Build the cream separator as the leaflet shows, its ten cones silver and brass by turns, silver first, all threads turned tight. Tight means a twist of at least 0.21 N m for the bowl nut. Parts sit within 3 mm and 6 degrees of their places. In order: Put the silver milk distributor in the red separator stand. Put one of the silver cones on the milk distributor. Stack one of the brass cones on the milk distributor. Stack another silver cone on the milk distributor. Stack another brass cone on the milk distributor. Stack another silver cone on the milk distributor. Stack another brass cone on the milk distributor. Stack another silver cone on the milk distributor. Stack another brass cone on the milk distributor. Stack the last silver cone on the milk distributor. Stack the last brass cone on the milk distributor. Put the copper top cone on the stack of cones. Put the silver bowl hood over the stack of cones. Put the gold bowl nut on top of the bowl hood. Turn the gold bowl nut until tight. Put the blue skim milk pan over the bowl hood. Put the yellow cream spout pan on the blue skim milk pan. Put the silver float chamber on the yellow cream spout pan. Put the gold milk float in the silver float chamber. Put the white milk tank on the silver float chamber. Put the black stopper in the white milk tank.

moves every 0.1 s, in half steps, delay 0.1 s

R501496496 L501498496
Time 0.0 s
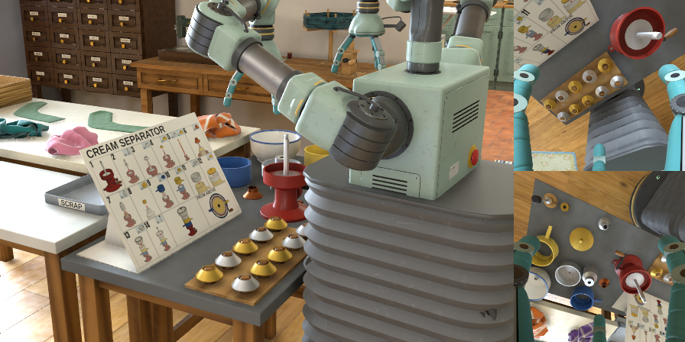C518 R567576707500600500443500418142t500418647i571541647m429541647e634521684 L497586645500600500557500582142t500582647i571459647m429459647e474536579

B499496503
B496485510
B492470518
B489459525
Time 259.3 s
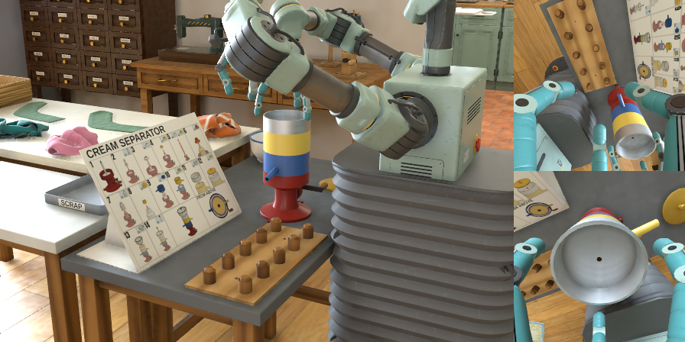C518 R513597674500600500599500513136t500424647i566538647m434538646e550552731 L489572613500600500404500529067t500542646i536479646m464479647e496540549

hold
R504484507t500505500i497498500m505498500
R508472517t500512500i490494500m511494500
R515468537t500512500m511494500
R524474558t500509500i491495500m511494500
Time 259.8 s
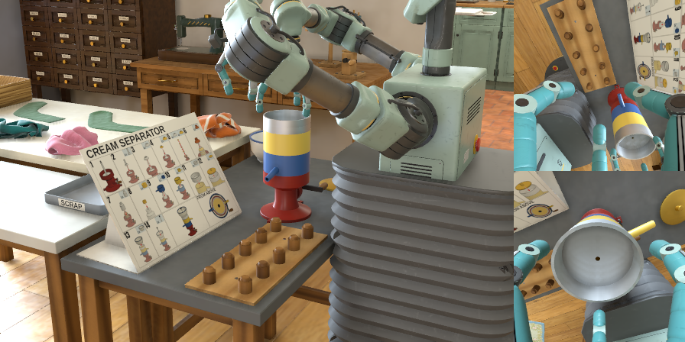C518 R514594676500600500599500513117t500434647i558534647m443533646e553549733 L489572613500600500404500529067t500542646i536479646m464479647e496540549

R535492586t500505500i491494500m511494500
R545512603t500504500i491494500m511494500
R553532610t500505500i491494500m511494501
R560546609t500507500i490495500m511494501
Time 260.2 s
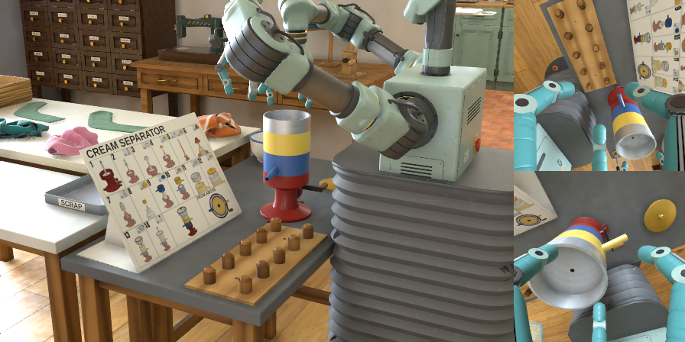C518 R521595692500600500599500513096t500440647i548527647m455526647e564551745 L489572613500600500404500529067t500542646i536479646m464479647e496540549

R566558602t500508500i490495500m510494500
R570568595t500509500i490494500m510494500
R570576587t500509500i490494500m511494500
R569582581t500508500i489494500m511494500
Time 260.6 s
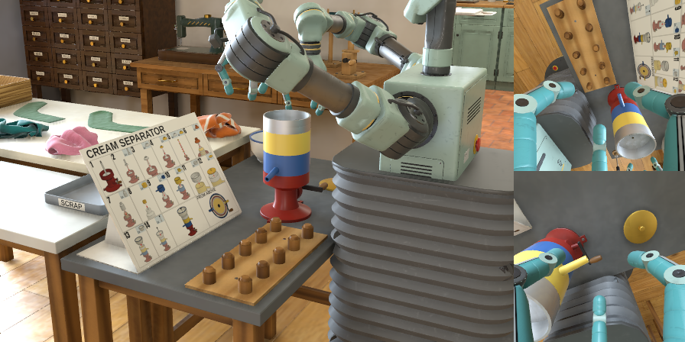C518 R532606709500600500599500513071t500450647i537521647m467520647e580560759 L489572613500600500404500529067t500542646i536479646m464479647e496540549

R570590572t500511500i489494500m511493500
R567596566t500512500i489494500m505497500
R566602557t500512500i495497500m505497500
R559608549t500513500i495497500
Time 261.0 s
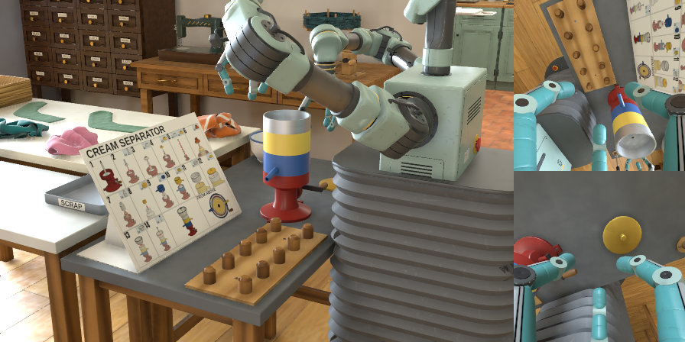C518 R544623721500600500599500513047t500463647i525515647m476514647e596571767 L489572613500600500404500529067t500542646i536479646m464479647e496540549

R554614539t500507499i498499499m502499499
R548618531i492495498m507496498
R536614522t500503500i498499500m501499500
R525602515t500502500i498498499m502498499
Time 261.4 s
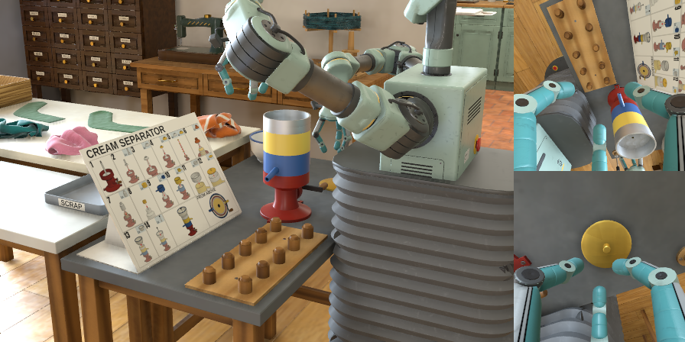C518 R552644727500600500599500513034t500471646i520512646m481511646e607583770 L489572613500600500404500529067t500542646i536479646m464479647e496540549

R514580508t500506499i495497498m505497498
R510558503t500501500i501500500m499501500
R504532499t500503499i497498499m502499499
Rt500500501i503502502m496503502
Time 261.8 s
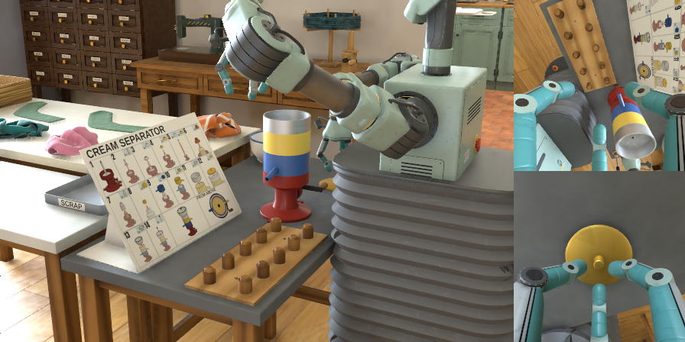C518 R554656728500600500599500513030t500475646i519511645m482511645e609589771 L489572613500600500404500529067t500542646i536479646m464479647e496540549

Rm497502501
Ri503502501
hold
hold
hold
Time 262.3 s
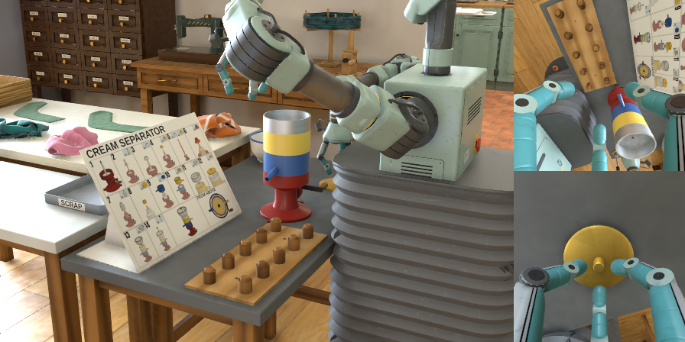C518 R554656728500600500599500513034t500475647i522512646m479513646e609589771 L489572613500600500404500529067t500542646i536479646m464479647e496540549

hold
R499496498
hold
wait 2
R502512499
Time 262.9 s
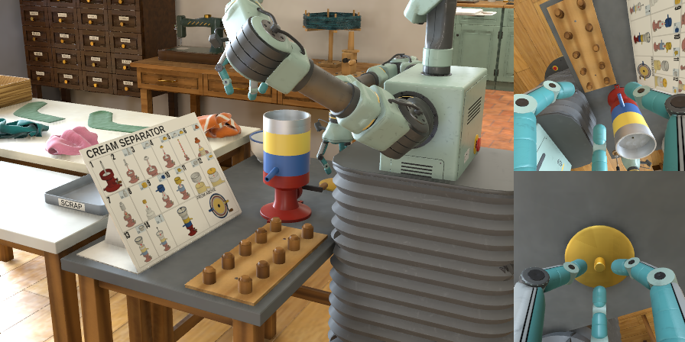C518 R553656728500600500599500513034t500475647i522512647m479513646e609589771 L489572613500600500404500529067t500542646i536479646m464479647e496540549

R503526497
R503536497
R502534499
R500522500
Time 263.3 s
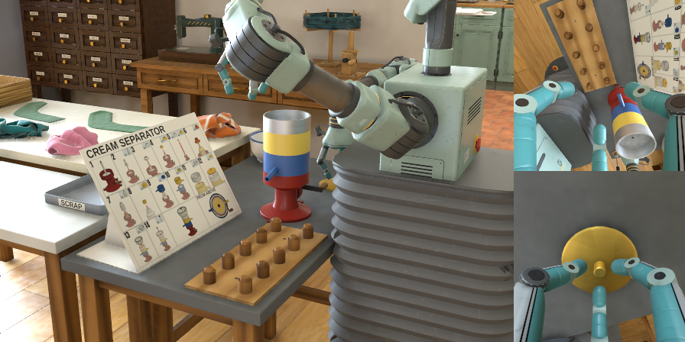C518 R554661727500600500599500513034t500475647i522512647m479513646e608592770 L489572613500600500404500529067t500542646i536479646m464479647e496540549

R502510499
hold
hold
hold
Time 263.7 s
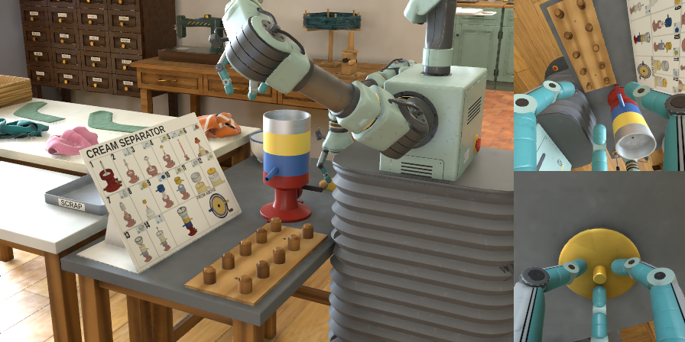C518 R554663727500600500599500513034t500475647i522512647m479513646e608593770 L489572613500600500404500529067t500542646i536479646m464479647e496540549

Rt500505500i497498500m503498500
Ri496498500m504498500
Rt500505500i496498500m504498500
Rt500505500i496498500m504497500
Rt500505500i496498500m504497500
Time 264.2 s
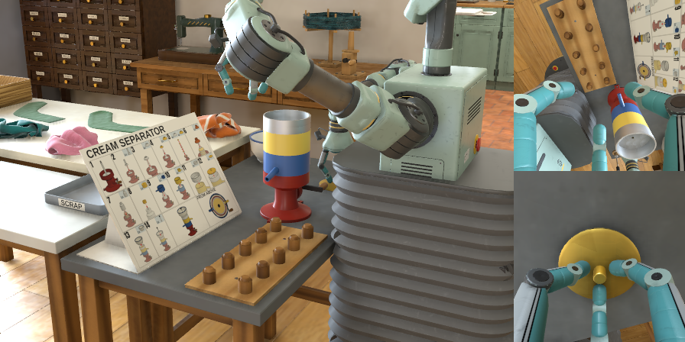C518 R554663727500600500599500513025t500480647i518511647m482511646e608593770 L489572613500600500404500529067t500542646i536479646m464479647e496540549

Rt500505500i496498500m504497500
Rt500505500i496497500m504498500
Rt500505500i496497500m504498500
Rt500505500i496497500m504498500
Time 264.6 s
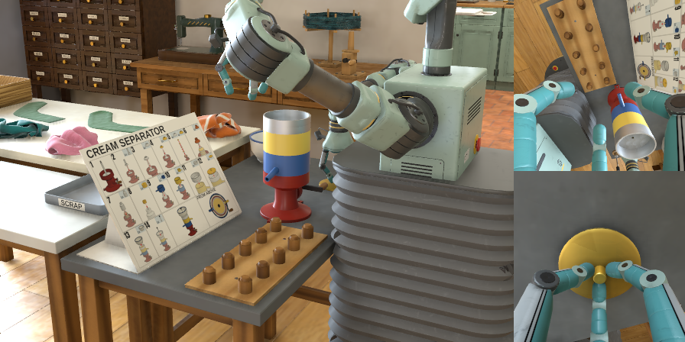C518 R554663727500600500599500513015t500486647i514508647m486508647e608593770 L489572613500600500404500529067t500542646i536479646m464479647e496540549

Rt500500499i500500499m504497500
Rt500505497i493496496m506497497
Rt500510495i487493493m511493493
R500496500t500511495i487493493
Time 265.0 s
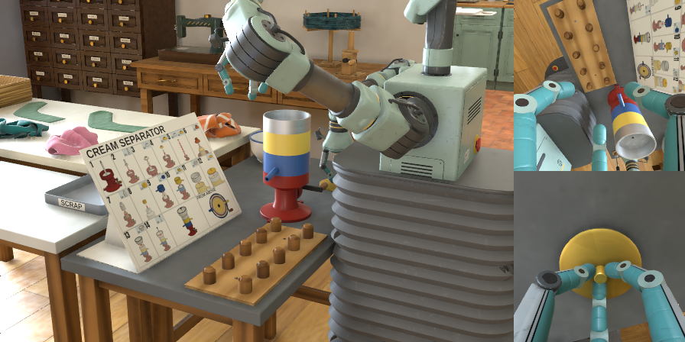C518 R554663727500600500599500513011t500487646i513508646m489507647e608593770 L489572613500600500404500529067t500542646i536479646m464479647e496540549

R500480500
R501458498t500509496
R499430496i489492494m511494494
R498406493
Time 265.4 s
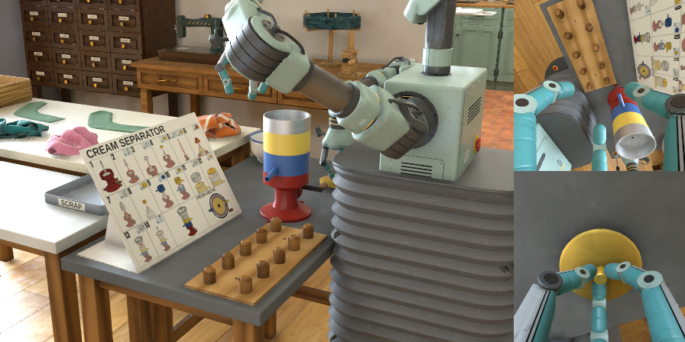C518 R554657727500600500599500513011t500488647i513508646m488506646e608590770 L489572614500600500404500529067t500542646i536479646m464479647e496540549

R494384490
R492372485t500510495i487491493m512494493
R487368478t500511494i485491491m514493491
R483368473t500513493i484490490m515492490
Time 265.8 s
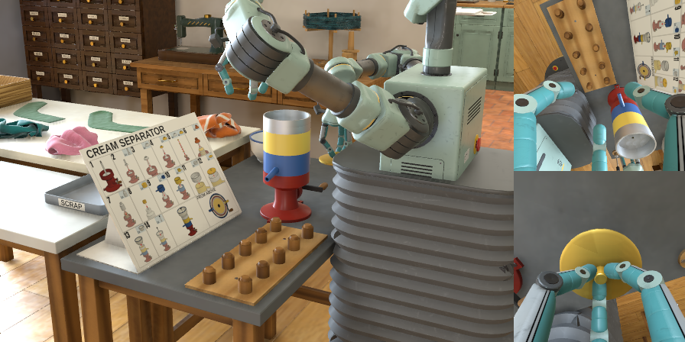C518 R552637725500600500599500513010t500488646i513507647m489507646e606580770 L489572613500600500404500529067t500542646i536479646m464479647e496540549

R478370465
R474374458m515492491
R466378449
R460384442
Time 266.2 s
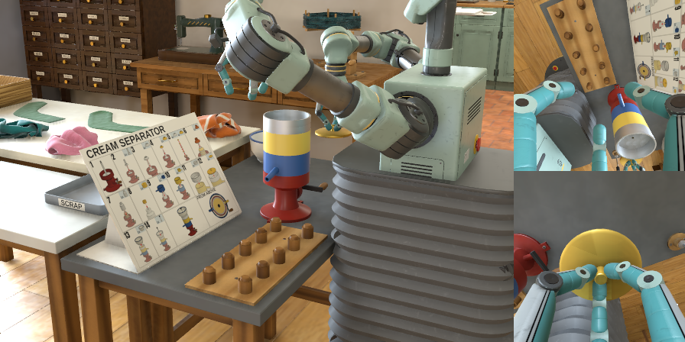C518 R547615719500600500599500513010t500488646i513507646m489507646e597568767 L489572613500600500404500529067t500542646i536479646m464479647e496540549

R454392434
R449400426
R443410419
R439420411
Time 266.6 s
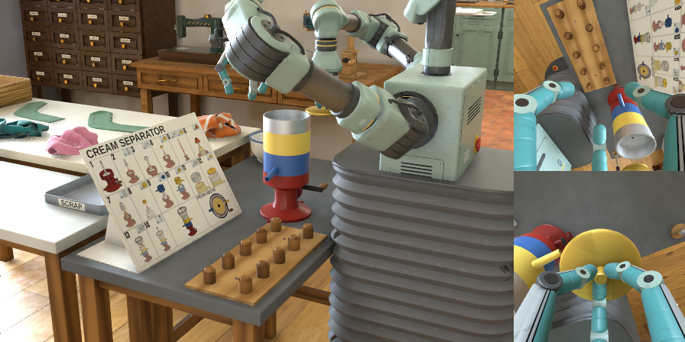C518 R538598707500600500599500513010t500488646i513507646m489507646e583555758 L489572613500600500404500529067t500542646i536479646m464479647e496540549

R432434405
R431446401
R428462396
R428474396
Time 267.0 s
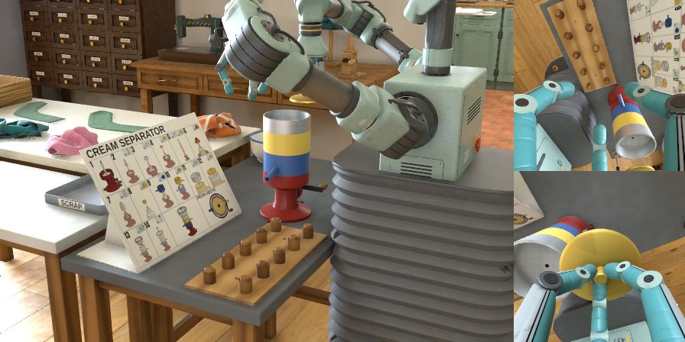C518 R525588690501600500599499513010t500488646i513507646m489507646e566546744 L489572613500600500404500529067t500542646i536479646m464479647e496540549

R432492405
R443508419
R459520444
R476524465
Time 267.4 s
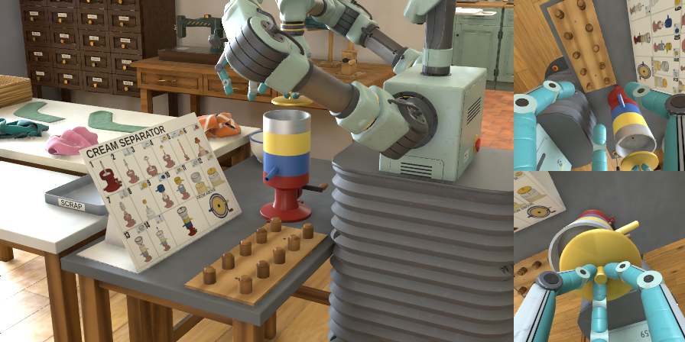C518 R514588675501600500599499513010t500488646i513507646m489507646e554545731 L489572613500600500404500529067t500542646i536479646m464479647e496540549

R492516485
hold
hold
R502498501
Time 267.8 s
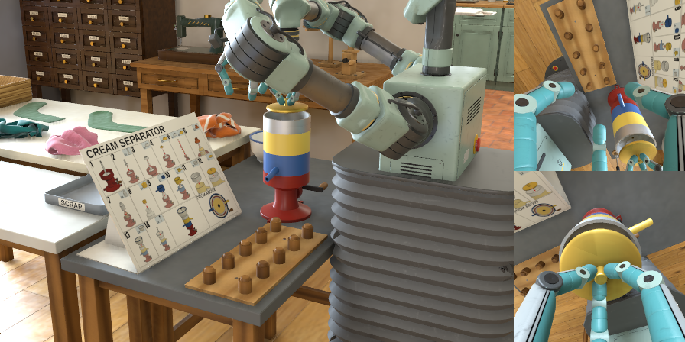C518 R513591674500600500599500513010t500488646i513507646m489507646e552546730 L489572613500600500404500529067t500542646i536479646m464479647e496540549

hold
R502498501
hold
hold
R505498503i484489490
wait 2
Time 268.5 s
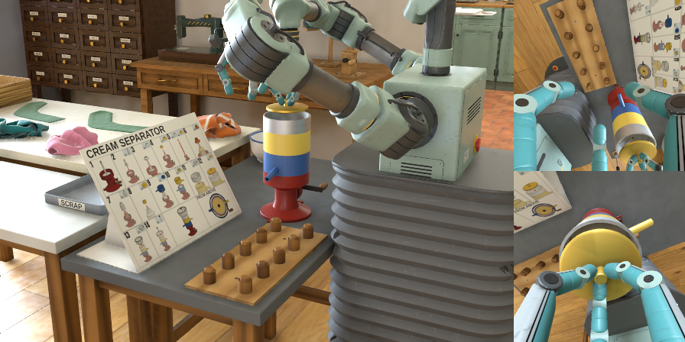C518 R513591674500600500599500513010t500488646i513507646m489507646e552547730 L489572613500600500404500529067t500542646i536479646m464479647e496540549

hold
hold
R502508501
R502518499
R502534499
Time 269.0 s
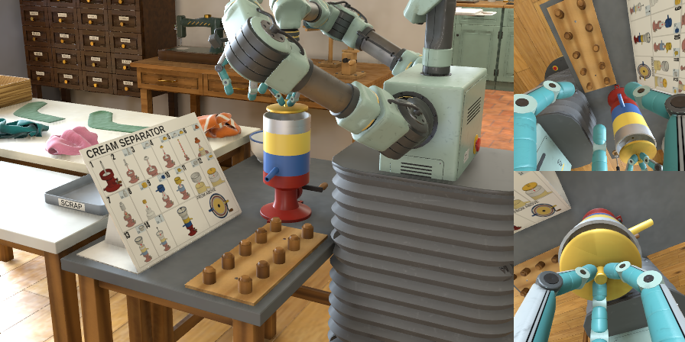C518 R513592674500600500599500513010t500488646i513507646m489507646e552548730 L489572613500600500404500529067t500542646i536479646m464479647e496540549

R502544501
R502544501
R502536501
R504526501
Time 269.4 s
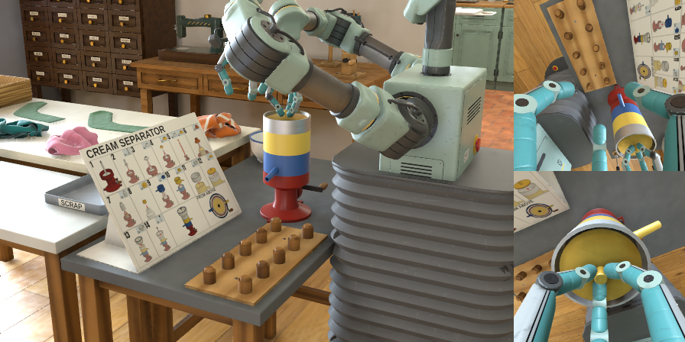C518 R513600674500600500599500513010t500488646i513507646m489507646e550553732 L489572613500600500404500529067t500542646i536479646m464479647e496540549

R504520501
hold
hold
hold
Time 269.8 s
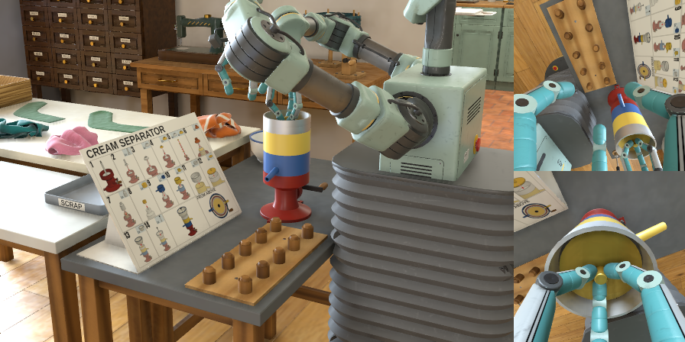C518 R513603674500600500599500513010t500488646i513507646m489507646e550555732 L489572613500600500404500529067t500542646i536479646m464479647e496540549

hold
Rt500506497i491494495m508496496
Rt500499500i499500500m501500500
Rt500498500i501501500m499501500
Rt500498500i502501500m498501500
Rt500497500i503502500m497502500
Rt500491500i507504500m493504500
Rt500490500i508505500m492505500
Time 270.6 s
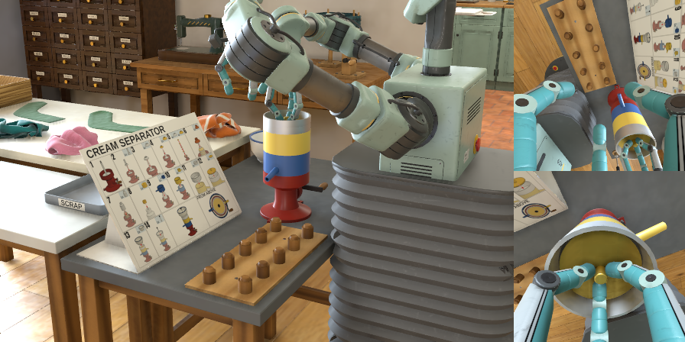C518 R513603674500600500599500513017t500485647i516509647m486508646e550555732 L489572613500600500404500529067t500542646i536479646m464479647e496540549

Ri505503500
Rm496502500
hold
hold
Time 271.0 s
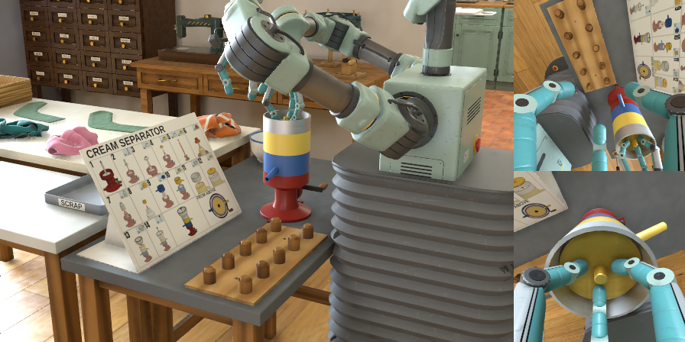C518 R513603674500600500599500513033t500475647i522513647m479512646e550555732 L489572613500600500404500529067t500542646i536479646m464479647e496540549

hold
R502492501
R502482501
R502470501
R504460501
R504458501
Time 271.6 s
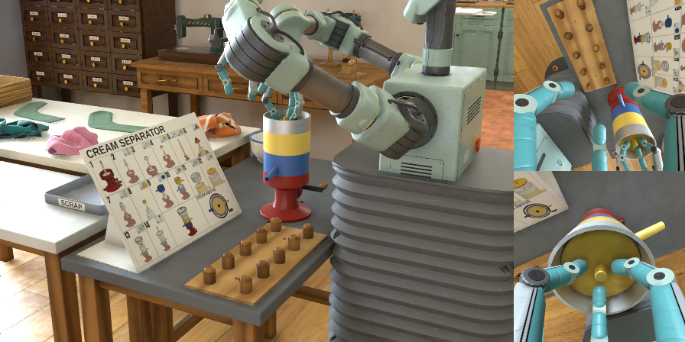C518 R513600674500600500599500513033t500475647i522513647m479512646e550552731 L489572613500600500404500529067t500542646i536479646m464479647e496540549

R504462501
R504474501
hold
R502494501
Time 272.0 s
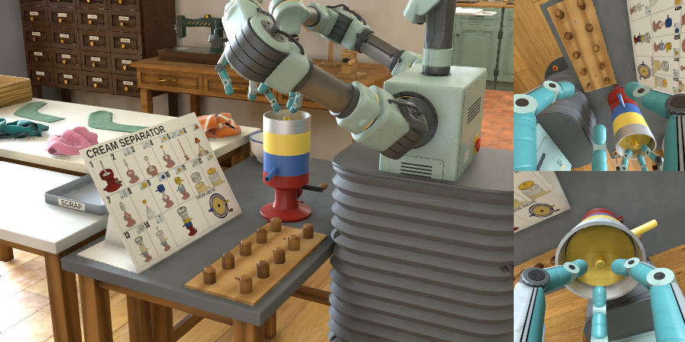C518 R513594674500600500599500513033t500475647i522513647m479512646e551548730 L489572613500600500404500529067t500542646i536479646m464479647e496540549

hold
hold
Rt500495501i504502501m496502501
Rt500473504i523513504m477513504
Rt500445499i547527499m452528499
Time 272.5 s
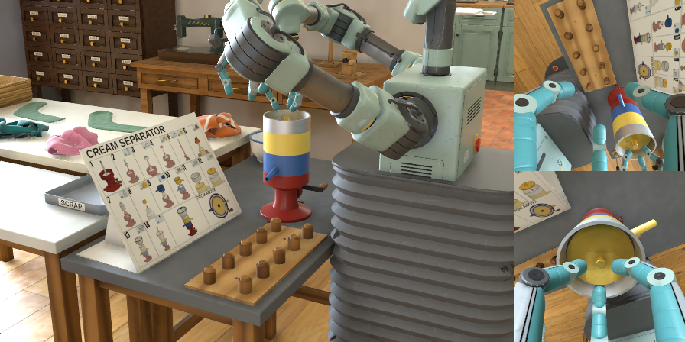C518 R513594674500600500599500513046t500468648i526515648m474515648e551548730 L489572613500600500404500529067t500542646i536479646m464479647e496540549

Rt500430485i562536486m440535489
Rt500442478i555532478m448530480
Rt500465480m466520480
hold
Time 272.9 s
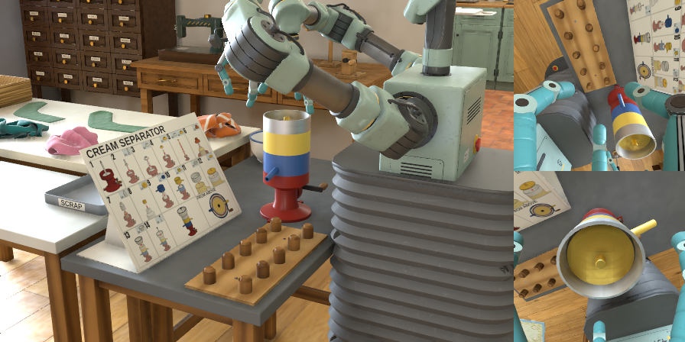C518 R513594674500600500599500513142t500400635i591552634m412551635e551548730 L489572613500600500404500529067t500542646i536479646m464479647e496540549

Rt500493494i505503495
Rt500495494
Rt500499498m499500499
R503496503t500500499i499499500m501499500
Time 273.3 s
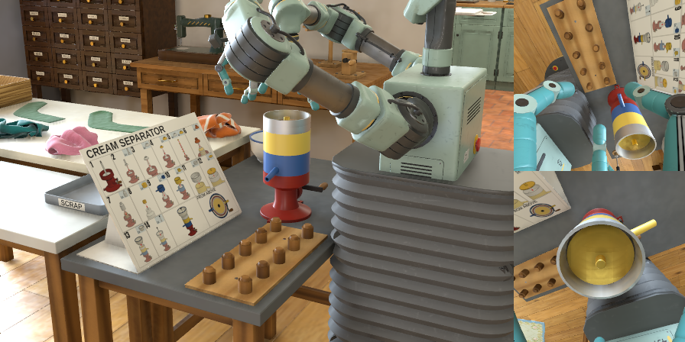C518 R513594674500600500599500513142t500392628i595555629m405555629e551548730 L489572613500600500404500529067t500542646i536479646m464479647e496540549

R504486509m501499500
R503478521
R501480544i501501499
R501490566
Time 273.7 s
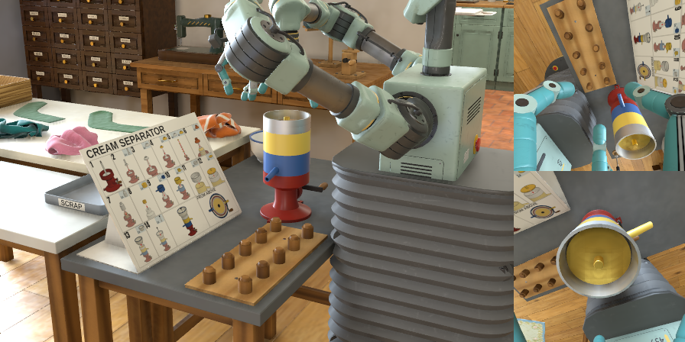C518 R512591677500600500599500513142t500392627i593553631m407554631e554547732 L489572613500600500404500529067t500542646i536479646m464479647e496540549

R498504593
R498518609
R497528619
R497536621
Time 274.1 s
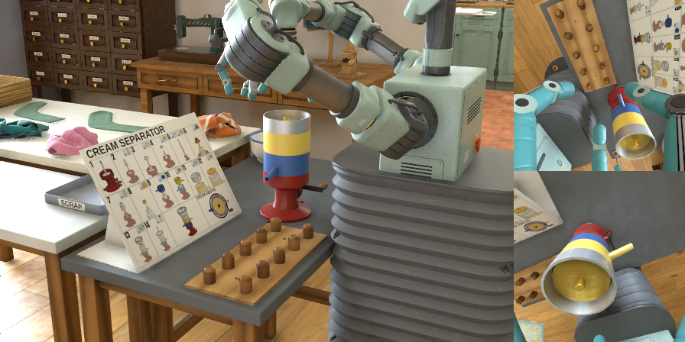C518 R512594694500600500599500513142t500392627i594555630m407553631e562549742 L489572613500600500404500529067t500542646i536479646m464479647e496540549

R497540621
R497542619
R497544619e543540549
R497546619
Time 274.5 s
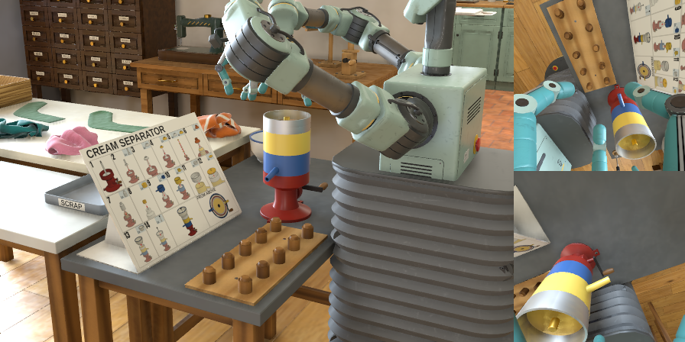C518 R511601715500600500599500513142t500392627i594555630m407553631e570554751 L489572613500600500404500529067t500542646i536479646m464479647e496540549

R497548619
R498550617
R498550617
R496552615
